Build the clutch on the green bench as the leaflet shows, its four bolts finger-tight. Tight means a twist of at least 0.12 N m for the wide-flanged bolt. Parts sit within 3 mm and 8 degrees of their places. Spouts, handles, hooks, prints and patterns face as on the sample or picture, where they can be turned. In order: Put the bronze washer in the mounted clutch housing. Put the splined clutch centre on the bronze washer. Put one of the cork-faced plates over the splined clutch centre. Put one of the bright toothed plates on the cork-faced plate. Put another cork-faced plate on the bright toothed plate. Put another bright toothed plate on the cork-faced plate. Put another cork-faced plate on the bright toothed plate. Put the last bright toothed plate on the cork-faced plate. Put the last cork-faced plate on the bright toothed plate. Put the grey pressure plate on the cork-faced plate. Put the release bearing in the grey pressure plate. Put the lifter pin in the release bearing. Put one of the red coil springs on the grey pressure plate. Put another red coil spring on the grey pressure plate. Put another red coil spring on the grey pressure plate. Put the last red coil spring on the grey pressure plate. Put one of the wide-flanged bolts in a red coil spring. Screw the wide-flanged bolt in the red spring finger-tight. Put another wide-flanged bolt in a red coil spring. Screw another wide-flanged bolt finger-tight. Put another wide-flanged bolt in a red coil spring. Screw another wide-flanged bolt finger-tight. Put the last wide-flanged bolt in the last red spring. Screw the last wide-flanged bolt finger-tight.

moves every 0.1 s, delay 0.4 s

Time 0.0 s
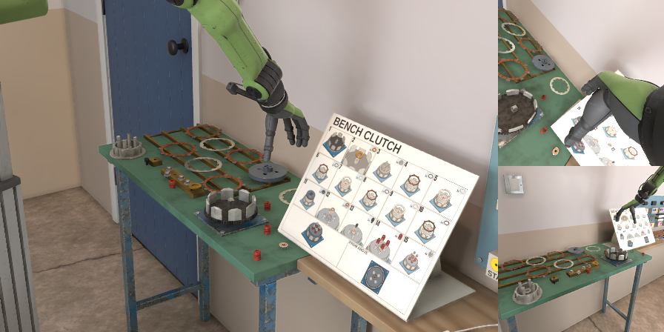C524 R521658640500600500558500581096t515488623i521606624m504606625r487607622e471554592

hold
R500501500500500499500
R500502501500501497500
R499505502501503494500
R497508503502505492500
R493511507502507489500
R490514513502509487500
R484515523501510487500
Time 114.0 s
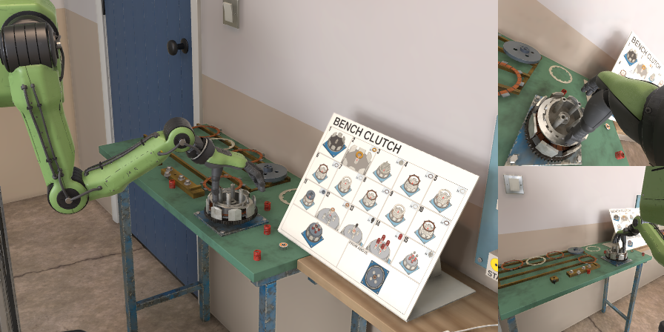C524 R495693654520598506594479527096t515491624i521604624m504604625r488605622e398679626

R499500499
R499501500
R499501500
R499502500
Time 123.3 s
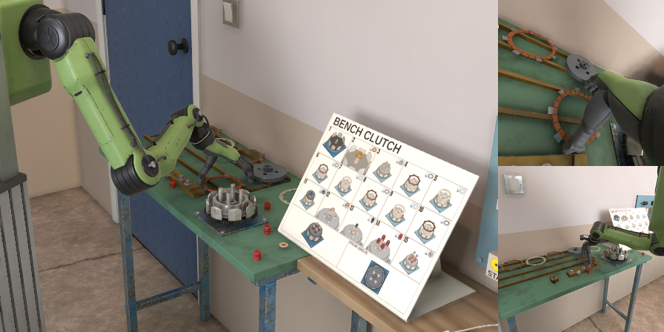C524 R486709704500600502597500524096t515479618i521615619m504615620r488616617e437669627

hold
R498501500500499500500
R496502499500498500500
R496504499500498500500
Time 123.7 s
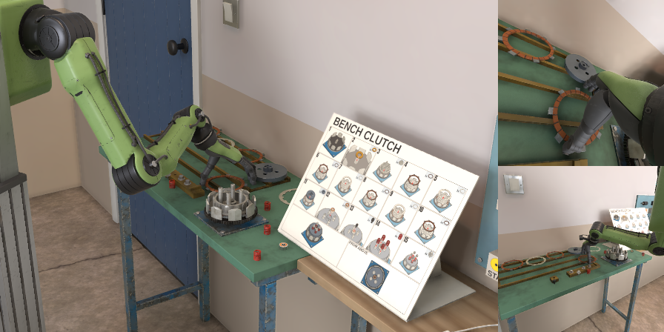C524 R488709704500600502597500522096t515479618i521615619m504615620r488616617e438668628

R498504499500498500500
R500503500
hold
hold
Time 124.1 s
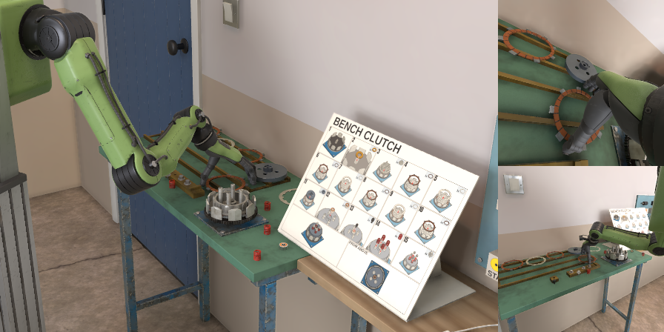C524 R487710704500600502597500523096t515479618i521615619m504615620r488616617e438669628

hold
Rt500503502
Rt500505502
Rt500503502
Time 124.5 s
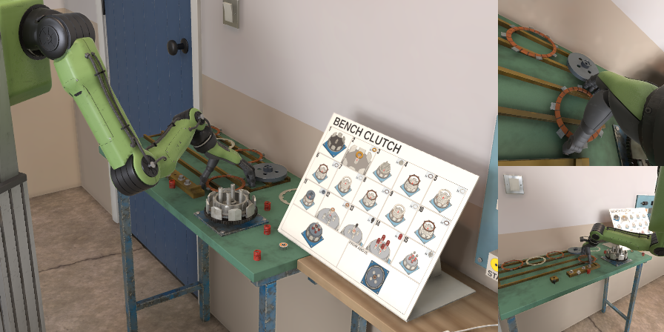C524 R487711704500600502597500525096t515479618i521615619m504615620r488616617e437669627

Rt500505502
Rt500505502
Rt499505502
Rt500506502
Rt500507502
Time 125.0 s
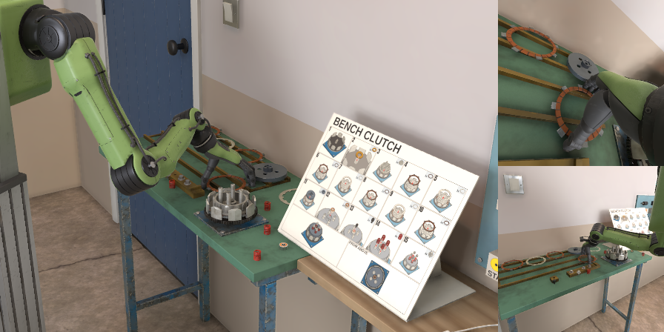C524 R487711704500600502597500525096t515482620i521615619m504615620r488616617e437669627

Rt500507502
Rt500507502
Rt500507502
hold
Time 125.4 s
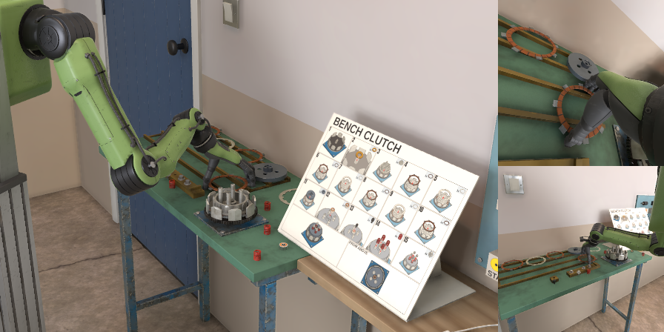C524 R487711704500600502597500525096t515488623i521615619m504615620r488616617e437669627

Rt500506501i500499501m500499501r499499501
Ri501497501m500497501r499497501
Ri502497501r500496502
Rm500497501
Rt500504501i500499501m499497501r501498501
Rm499497501
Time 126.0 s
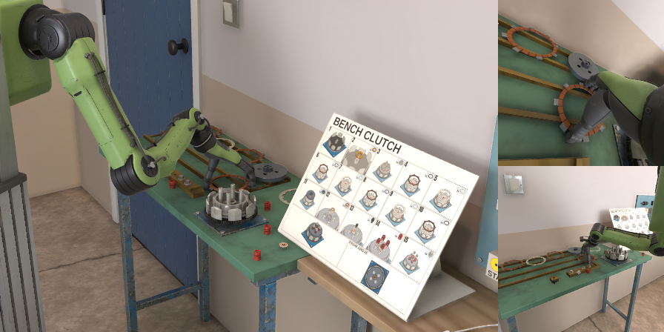C524 R487711704499600502597500525096t515493624i521615619m504615620r487618616e437669627

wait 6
R500501500
hold
hold
R501501499
hold
hold
R501499499
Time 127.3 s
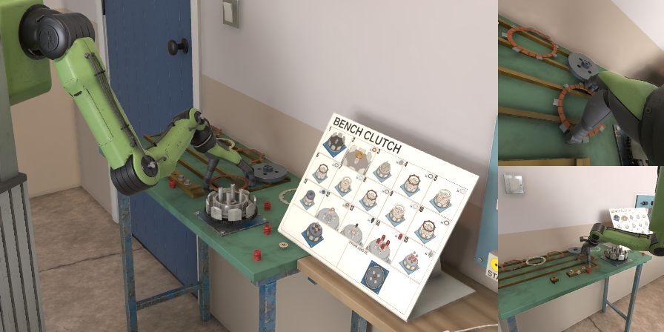C524 R487711704499600502597500525096t515492624i522614620m503612622r487617617e437669627

R501497499500501500500
R501493499500502500500t500503501r500497501
R501490500500503500500
R500489500500503500500
R500490500500502500500i500498501r500498501
R500494500500501500500i501498501
hold
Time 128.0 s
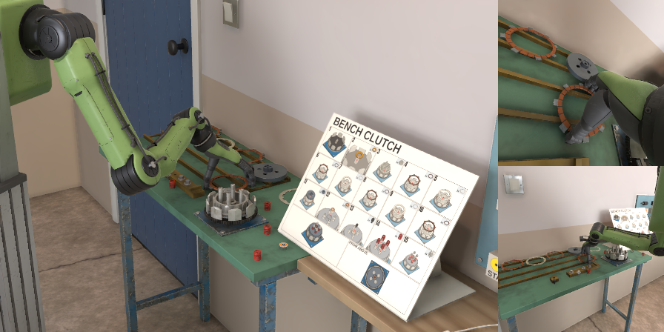C524 R487710704499600501597500524096t515492624i522614620m503612622r487617617e437669627

hold
hold
R500497500500501500500
R500493500500502500500
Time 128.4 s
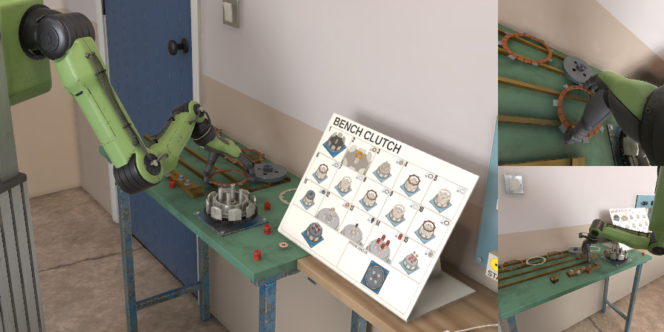C524 R487706704500600501598500520096t515491624i522613620m503612622r486616617e439668628

R500488500500504500500
R499483501500504500500
R494475506
R489469511500499500500
R482472516500493500500
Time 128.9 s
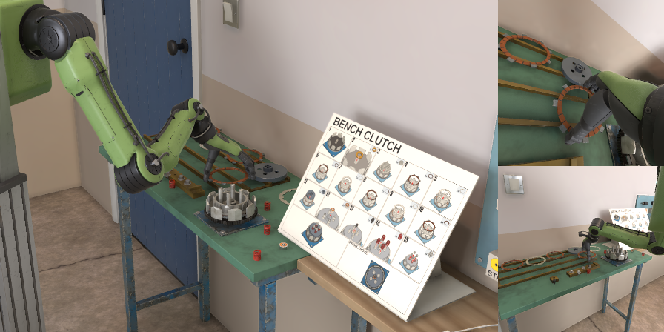C524 R487704704500600502598500518096t515491624i523613620m503612622r486616617e439668628

R478479521500487500500
R476487523500483500500
R476493523500482500500
R475497523500482500500
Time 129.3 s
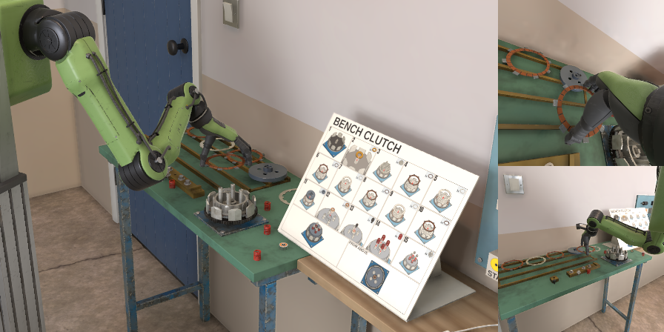C524 R484694707500600502599500517096t515491624i523613620m503612622r486616617e441668632

R474498523500483500500
R474500524501483501500
R474500525501483500500
R474500524500483500500
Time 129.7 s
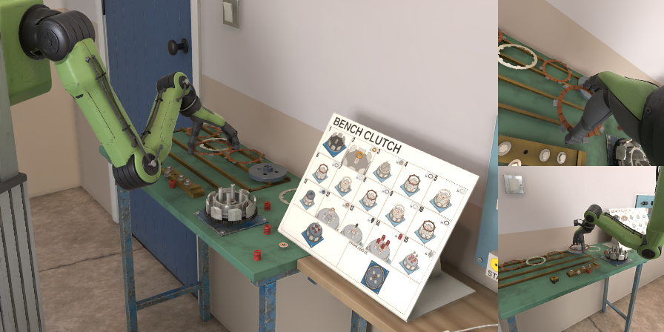C524 R474689716500600502591500541096t515491624i523613620m503612622r486616617e436672639

R475500522500485500500
R481500517500489501500
R488500511500493500500
R494500506
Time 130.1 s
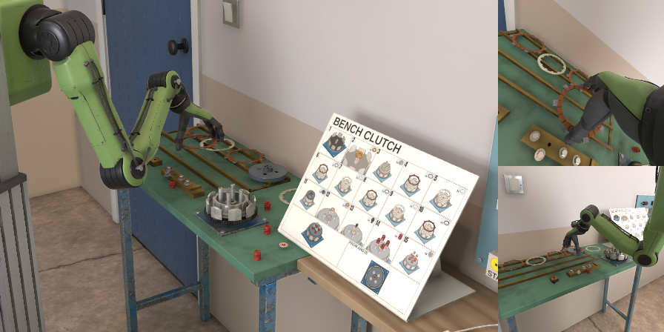C524 R463688726499600502578500562096t515491624i523613620m503612622r486616617e427676647

hold
R499500500
R499500500500500500500
hold
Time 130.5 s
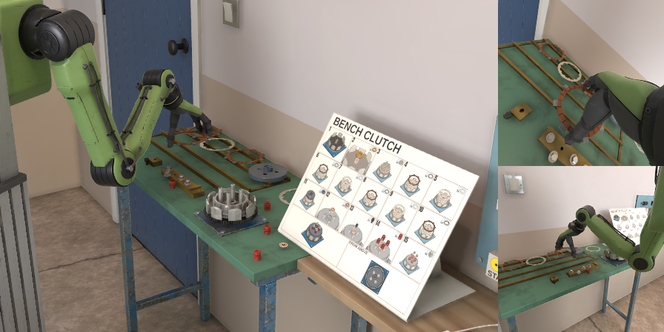C524 R457688732499600501568500573096t515491624i523613620m503612622r486616617e419678654

B501500494
B501500482
B502500467
R501500499 B503500455
B505500445
R500500499 B505500436
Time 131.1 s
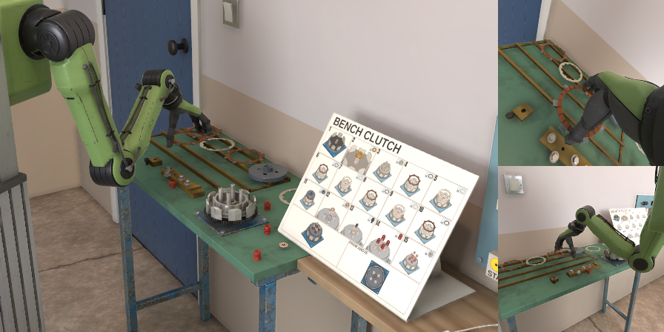C524 R457688732498600502568500573096t515491624i523613620m503612622r486616617e419678654

R500500499500501500500 B506500429
B506500424
B506500421
B506500422
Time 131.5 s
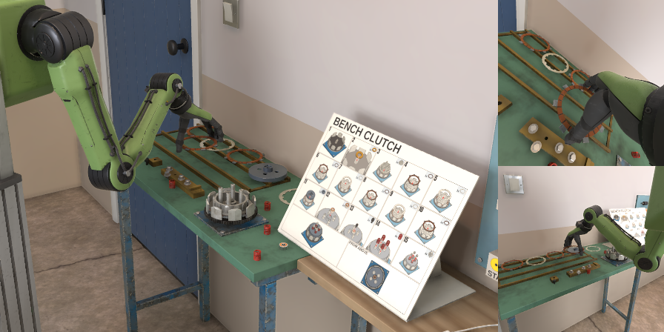C524 R466688720499600502577500564096t515491624i523613620m503612622r486616617e419678648

B506500424
B506500428
B505500435
B505500444
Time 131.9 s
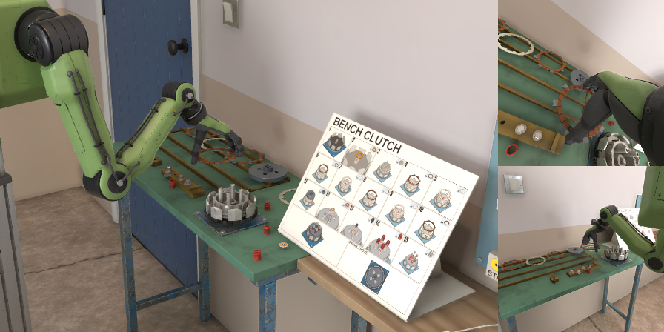C524 R480688696499600502589500545096t515491624i523613620m503612622r486616617e418678635

B504500455
R500500501 B503500468
B501500481
hold
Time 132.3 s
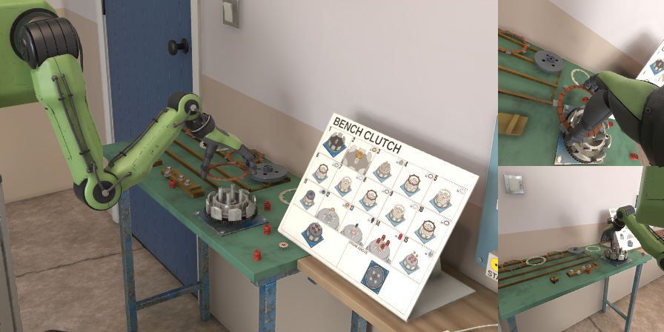C524 R488688670499600502597500526096t515491624i523613620m503612622r486616617e415678624

R500499501
hold
R500500501500500500500
hold
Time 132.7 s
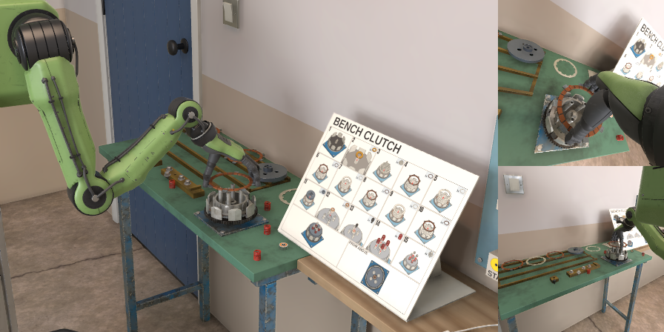C524 R489689658500600502599500516096t515491624i523613620m503612622r486616617e412678619

hold
R500503500
R500508500500500501500
R500510500
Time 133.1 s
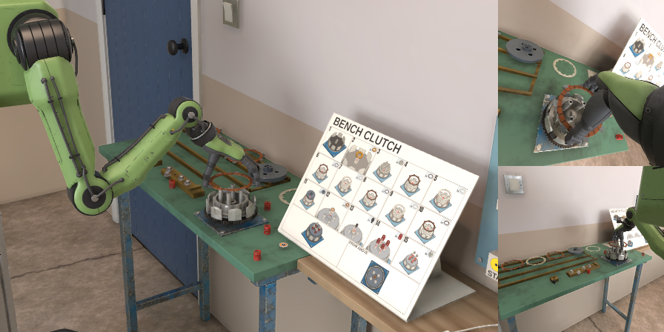C524 R489688658500600503599500516096t515491624i523613620m503612622r486616617e412678619

R500510500500500501500
R500510499
R500510500
R500509500500499500500
